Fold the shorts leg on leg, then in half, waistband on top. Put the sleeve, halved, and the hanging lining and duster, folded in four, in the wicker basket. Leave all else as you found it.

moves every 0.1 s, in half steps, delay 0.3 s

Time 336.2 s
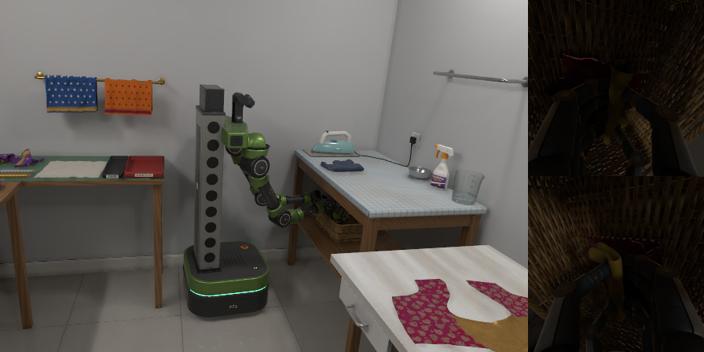C518 R643769843538590522414543474017t500482646i512517647m488516646e535729778 L637769865545589503585457531016t500517645i512484646m488484646e511730857

R485496495496500516500t500495500i500505500m500505500 L485496495496500516500t500505500i500495500m500495500
R485494495495500519500t500496500i500504500m500504500 L485494495497500518500i500496500m500496500
R485494495495500519500t500496500i500504500m500504500 L485494495495500519500t500504500i500496500m500496500
R486492496494500522500i500503500 L484492496494500522500
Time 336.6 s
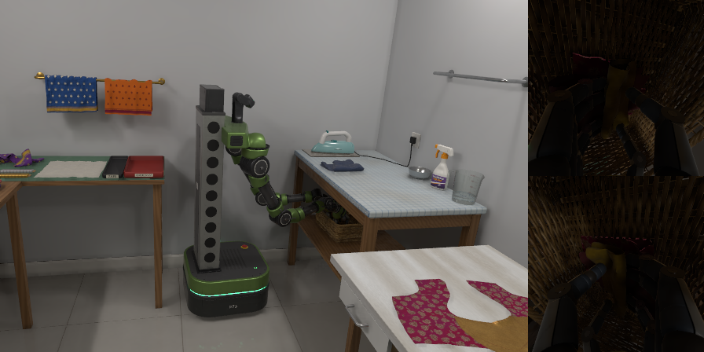C518 R641769843532593520411536473028t500477646i512522647m488522646e536729778 L635769864538593500588464532028t500523646i512478647m488478647e512730857

R486490496494500522500 L486490496492500523500
R489486497492500523500 L489486497492500523500
R489484497494500522500 L490484499494500522500
R492480498495500519500 L493478500495500519500
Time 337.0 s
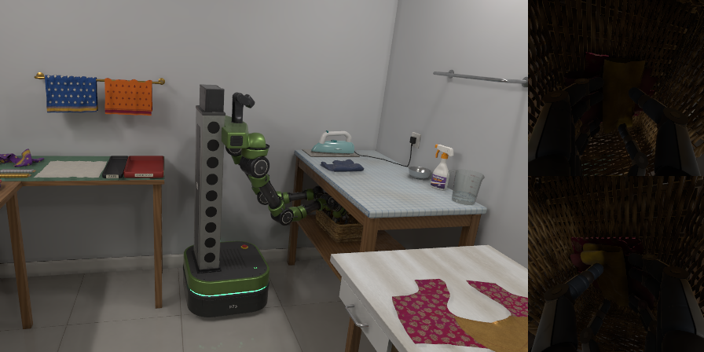C518 R639768842522596518408526472035t500473646i512525647m488526646e538727779 L633768863528596498591474533035t500527646i512475647m488474647e515728857

R496476498496500516500 L495476499496500516500
R499472498496500514500 L499472498496500514500
R500472500497500511500 L500474500497500511500
R500474500498500508500 L503474501498500508500
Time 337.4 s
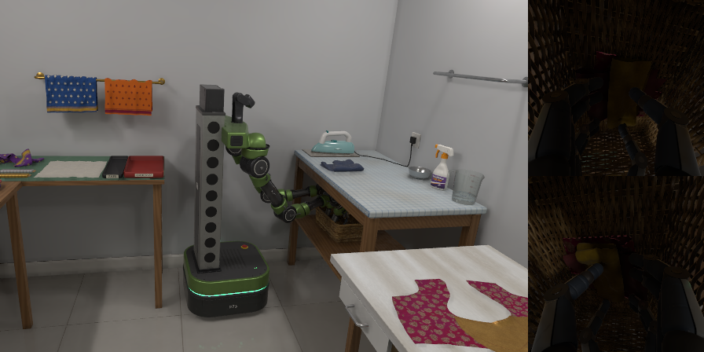C518 R637766842509599514405513471036t500473646i512526647m488526646e543723782 L631765863515599494593488534036t500527646i512474647m488474647e520724858

R503478501 L500478500
R500482500 L500482500
L500488500
hold
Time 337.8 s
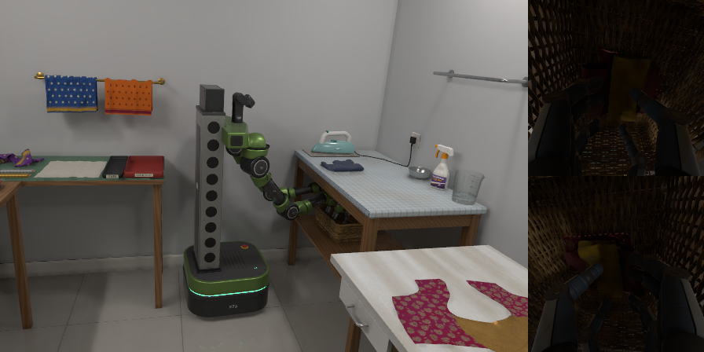C518 R637761841504599512404507471036t500473646i512526647m488526646e546721783 L631761863510599492594493534036t500527646i512474647m488474647e524721858

hold
hold
R500502500 L496502498
R501506502 L495506499
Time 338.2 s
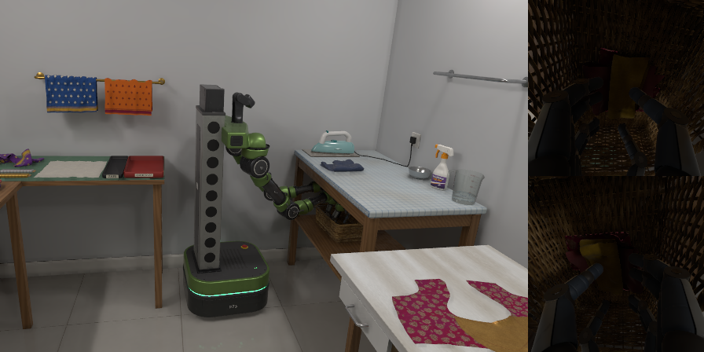C518 R637760842504599512404507471036t500473646i512526647m488526646e547720784 L631760863510599492594494534036t500527646i512474647m488474647e524721858

R501514502 L494514497
R500520504 L494520497
R500526504 L494526497
R500530504 L492530498
R501532502 L494532497
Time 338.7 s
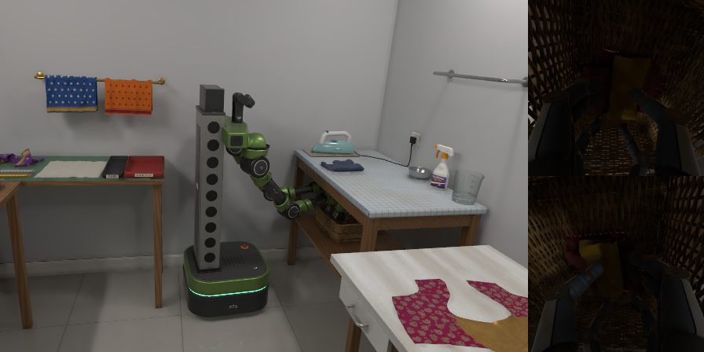C518 R638762842504599512404507471036t500473646i512526647m488526646e547720784 L631762863510599492594494534036t500527646i512474647m488474647e523722858

R500532500 L495534499
R499532498 L497532499
R499530498 L498530501
R499526498 L500526500
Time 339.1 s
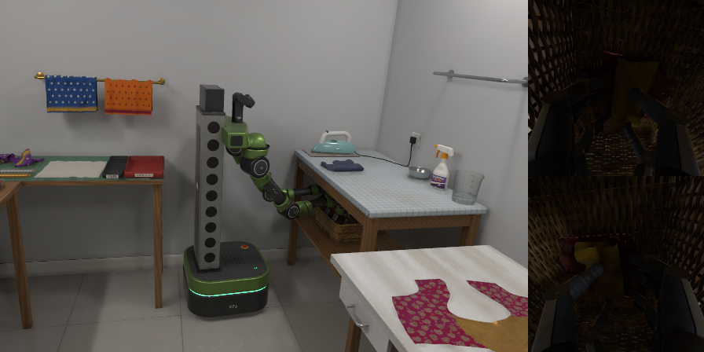C518 R638768843503599512404507471036t500473646i512526647m488526646e547720784 L630768862510599492594494534036t500527646i512474647m488474647e522723858

R500522500 L500522500
R499518498 L500516500
R500512500 L498512501
hold
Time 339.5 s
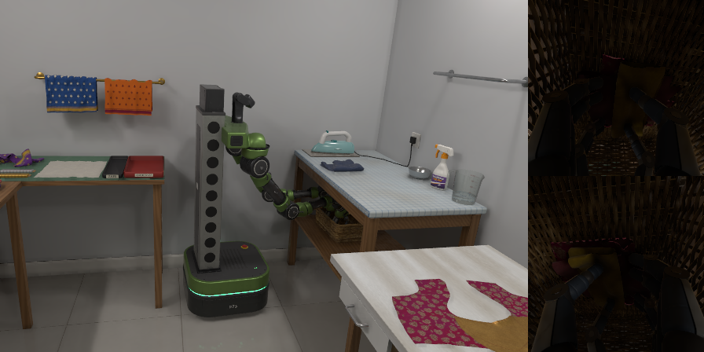C518 R638773842503599512404507471036t500473646i512526647m488526646e546720784 L630773862510599492594494534036t500527646i512474647m488474647e522723858

R497504499 L500504500
hold
hold
hold
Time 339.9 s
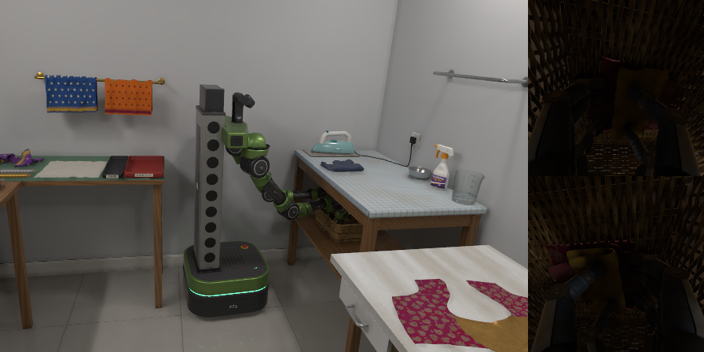C518 R638774842504599512404507471036t500473646i512526646m488526646e547720784 L630774862510599492594494534036t500527646i512474647m488474647e521723858

L497498499
R500496500 L497494499
R500494500 L497492499
R500486500 L500484500
R500480500 L500480500
R500472500 L500472500
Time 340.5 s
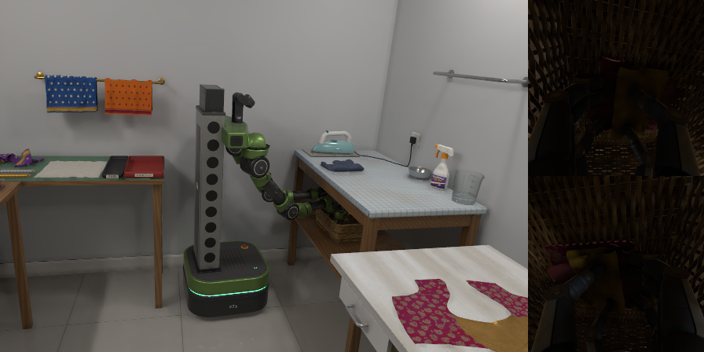C518 R638774842504599512404507471036t500473646i512526646m488526646e546720784 L630774862510599492594494534036t500527646i512474647m488474647e521723858

R498466501 L497466499
R497462499 L497462499
R497460499 L500460500
R499460498 L500462500
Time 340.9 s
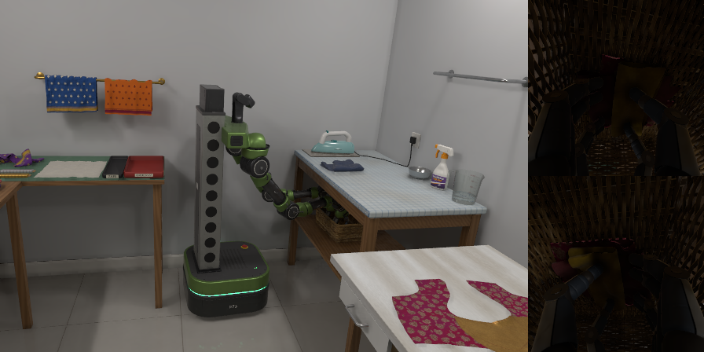C518 R638771843504599512404507471036t500473646i512526646m488526646e547720784 L630770862510599492594494534036t500527646i512474647m488474647e522723858

R500464500 L500464500
R500470500 L497470499
R500476500 L499476498
R500484500
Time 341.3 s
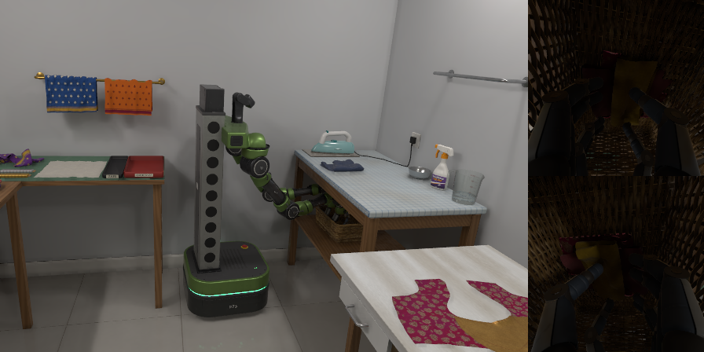C518 R638764842504599512404507471036t500473646i512526646m488526646e547720784 L630764862510599492594494534036t500527646i512474647m488474647e522723858

L500492500
hold
hold
hold
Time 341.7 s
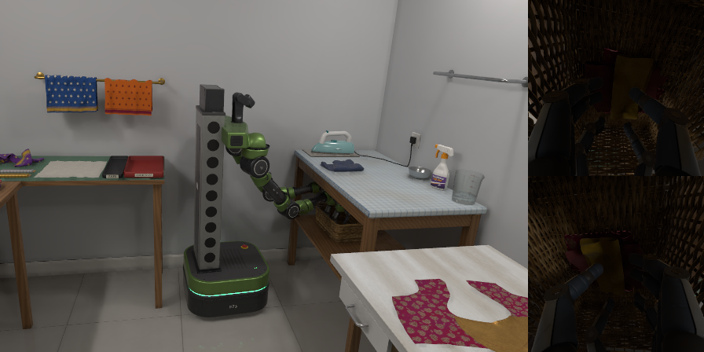C518 R638762843504599512404507471036t500473646i512526646m488526646e547720784 L630762862510599492594494534036t500527646i512474647m488474647e523722858

hold
R500498500501500497500 L502498499501500497500
R503496501500500496500 L505498501502500496500
R505496501501500495500 L508496502503500494500
R511494503502500492500 L512496505502500492500
R514494504503500489500 L516494504503500489500
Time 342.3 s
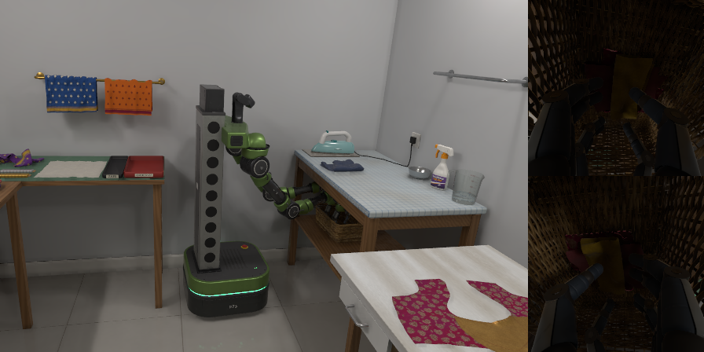C518 R638761843505599512405508471036t500473646i512526646m488526646e547720784 L630761862510599492594493534036t500527646i512474647m488474647e523722858

R516492504504500484500 L520492507503500485500
R515490505506500483500 L522488506505500481500
R516486504506500478500 L522486506506500478500
R516482504506500478500 L522482506508500477500
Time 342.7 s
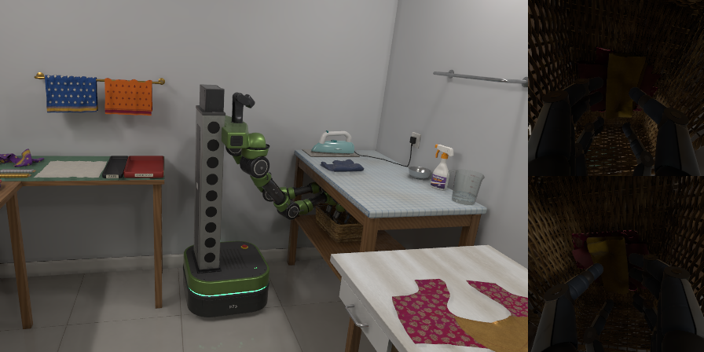C518 R640761843509599513405512471036t500473646i512526646m488526646e547720784 L633761863515599494593488534036t500527646i512474647m488474647e523722858

R514480504507500475500 L517480506507500475500
R509476504507500473500 L512478505508500474500
R503476501509500472500 L505476501507500473500
R498474501508500470500 L502474499508500470500
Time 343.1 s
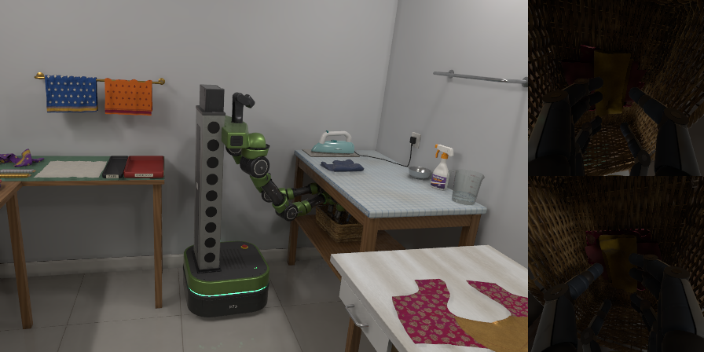C518 R644758844522596517408526472036t500473646i512526646m488526646e544723783 L637758865528596498591474533036t500527646i512474647m488474647e520724858

R497468499509500467500 L499468498509500467500
R496462500510500465500 L497462499510500465500
R495456499511500464500 L495456499510500462500
R495452499511500464500 L495452499510500462500
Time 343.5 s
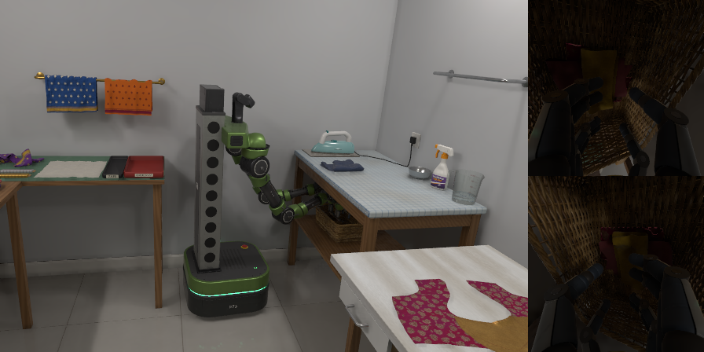C518 R645754845538590522413543474036t500473646i512526646m488526646e538727780 L638754865544590502585458531036t500527646i512474647m488474647e514728857

R495450499510500465500 L495450499511500464500
R495452499509500467500 L495452499509500467500
R495456499507500473500 L495456499507500473500
R492462498506500478500t500499500i500501500m500501500 L492462498506500478500i500499500m500499500
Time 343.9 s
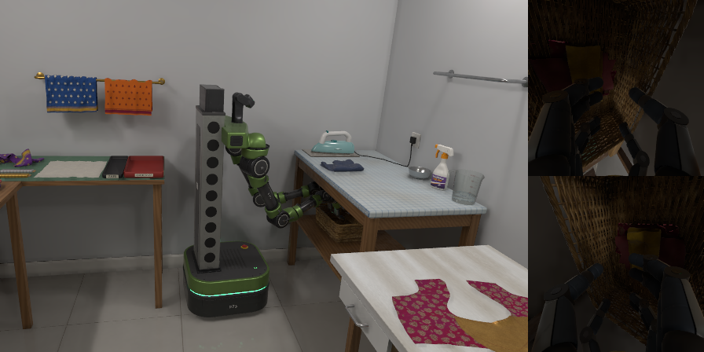C518 R644747845554580527423559477036t500473646i512526646m488526646e533731777 L638747865560580507576441528036t500527646i512474647m488474647e508732856

R485464495504500484500 L485464497504500484500
R475468489504500486500t500498500i500502500m500502500 L474468494505500488500t500502500i500498500m500498500
R461470483501500490500i500502500m500502500 L460468491504500491500
R450470480502500492500t500497500i500503500m500503500 L446470487503500494500t500503500i500497500m500497500
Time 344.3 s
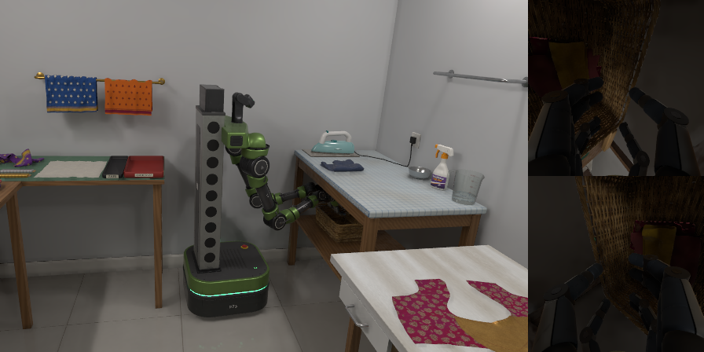C518 R643739844566569531434572480037t500472646i512526646m488526646e528734774 L637739865572569511565428525037t500527646i512474647m488473647e502735855

R439474475500500493500i500503500m500503500 L437474486501500495500
R432476474501500495500t500496500i500504500m500504500 L429476485501500495500t500504500i500496500m500496500
R429480472501500495500 L425480485501500495500
R429484472501502495500t500496500i500504500m500504500 L424484484501500495500t500504500i500496500m500497500
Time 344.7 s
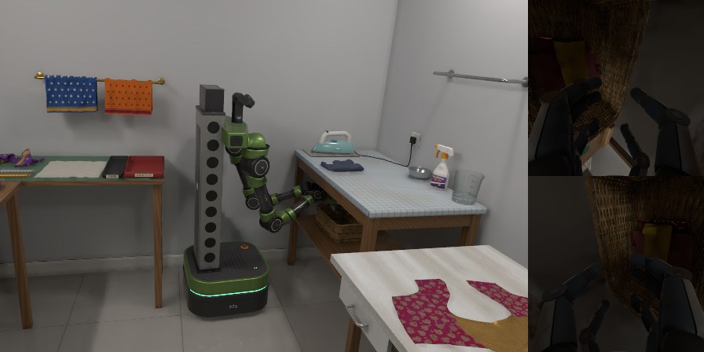C518 R638735842569565531437575481041t500470646i512529647m488529646e523736771 L631735863575565512562425524041t500530646i512472647m488471647e497737855

R431488472 L427490484t500503500i500497500m500497500
R436492472499502498500t500496500i500504500m500504500 L430494487t500504500i500496500m500496500
R437496474498500504500t500496500i500504500m500504500 L433496488500500504500t500504500i500496500m500496500
R438500473496502509500t500496500i500504500m500504500 L433498488499500510500i500496500m500496500
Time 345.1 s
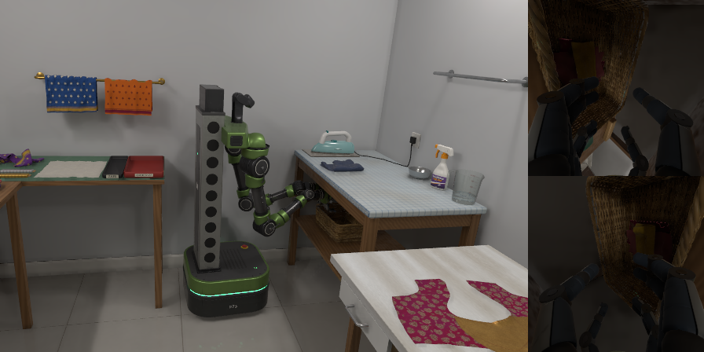C518 R626732837571563531440578482049t500466646i512532647m488532646e514740766 L619732860577563512559423523049t500534646i512468647m488468647e486740855

R437500471494502513500t500496500i500505500m500505500 L433500488498502513500t500505500i500495500m500495500
R437500471493502516500t500496500 L433500488497502515500
R437500471493502516500t500495500i500506500m500506500 L431502489496500516500t500506500i500494500m500494500
R437502469494502517500i500504500m500504500 L431502489497500518500t500503500i500496500m500496500
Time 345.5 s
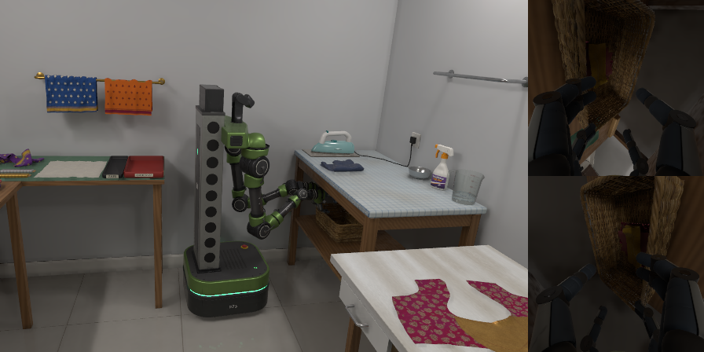C518 R614731832569566529437575481059t500461646i512537646m488537646e505742759 L606731858574566512562425523058t500538646i512463647m488463647e475742855

R437502469492502518500t500494500i500506500m500506500 L431502489497500518500t500506500i500494500m500494500
R437502469492502518500t500496500i500504500m500504500 L432502490496500521500t500504500i500496500
R439500470492502518500t500494500i500506500m500506500 L432500490496500521500t500506500i500494500m500494500
R439502470492502518500t500496500i500504500m500504500 L433502492496500521500i500496500
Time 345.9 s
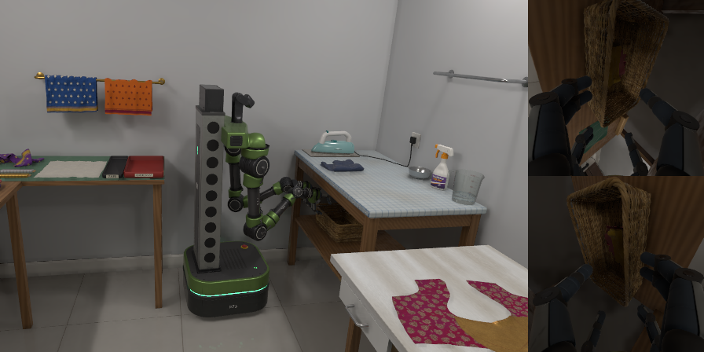C518 R604732826563573526430568479069t500456646i512543647m488543647e501743755 L595732856568573510569432525069t500544646i512457647m488458647e469743855

R442502471491502521500t500494500i500506500m500506500 L433502492496502521500t500506500i500494500m500494500
R442502471490502522500t500496500i500504500m500504500 L434502494494502522500t500504500
R443502468491502524500t500494500i500506500m500506500 L436502493493500525500t500506500i500494500m500494500
R444502467491502524500 L437502495493500525500
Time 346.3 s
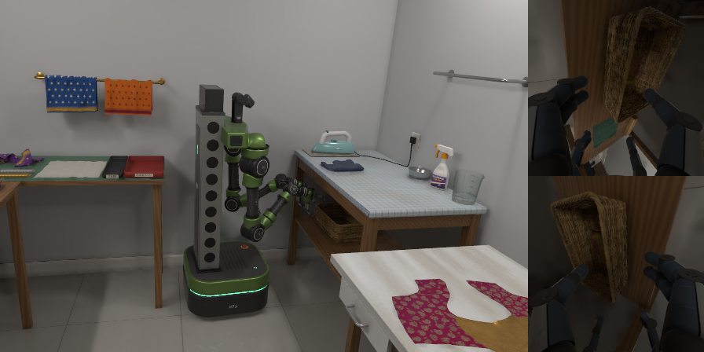C518 R594733821555581522423559477081t500450646i512548647m488548647e498743753 L583733854559580508577441526081t500550646i512452647m488452647e464743856

R445502469489502525500t500494500i500506500m500506500 L437504495494500526500t500506500i500494500m500494500
R446504471489500525500 L438504496494500526500
R449504471489500525500t500495500i500506500m500506500 L441504497494502526500t500505500i500494500m500494500
R454504471491502524500t500496500 L445504497494502526500t500504500i500495500
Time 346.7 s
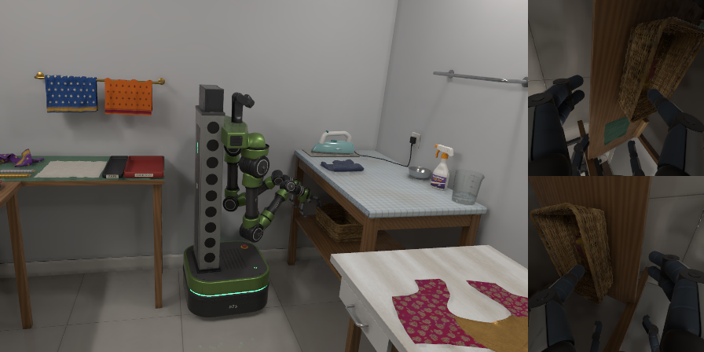C518 R584733816544588516415547474093t500444646i512554647m488554647e497743752 L572733853547588505584454528093t500556646i512446647m488446647e462743856

R460502474492502523500t500496500i500504500m500504500 L452504497493500525500t500504500i500496500m500496500
R467502478493502520500t500496500i500504500m500504500 L460502498494500522500t500504500i500496500m500496500
R471502482494500517500 L468502500496500516500
R478502485494500513500 L474500499496500514500
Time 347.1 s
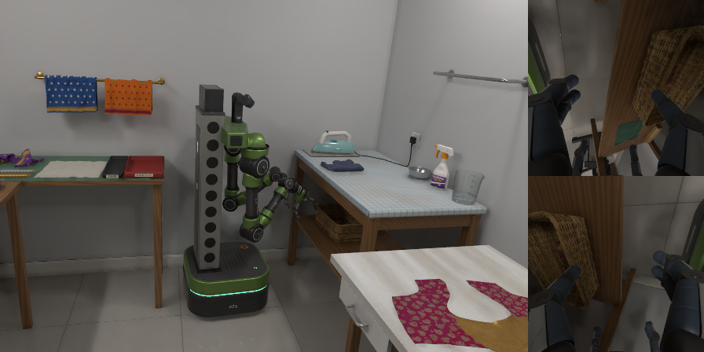C518 R576734811531594511410533473104t500439646i512560647m488560647e497743752 L563734852534594501590467529104t500561646i512440647m488440647e463743856

R482502489494500510500 L481500499499500510500
R489500493 L488500500500500507500
R494500497 L493500500
hold
